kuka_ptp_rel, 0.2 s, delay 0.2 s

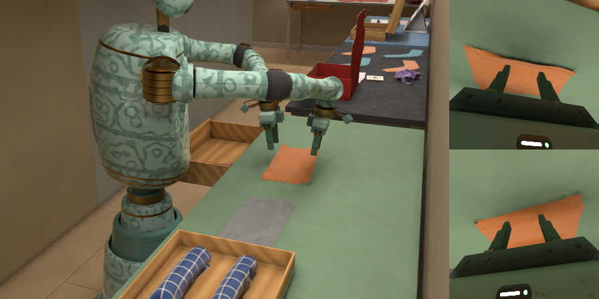R joints 97 1 -107 49 -101 93 42, 579 -27 868, -12 6 -99, -41 -91 0, 58. L joints 90 21 -96 108 101 -96 92, 444 31 872, 13 -6 -99, 44 90 0, 57. Torso joints 288. Base. Camera 106 -1578 1512, 10 92 -38, 99 -11 0

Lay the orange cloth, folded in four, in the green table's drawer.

R: PTP_REL {A1 -1.57, A2 -0.13, A3 -0.22, A4 0.52, A5 -0.43, A6 -1.62, A7 1.00}
L: PTP_REL {A1 -2.02, A2 -1.50, A3 -0.21, A4 -3.60, A5 -2.35, A6 1.56, A7 -1.67}
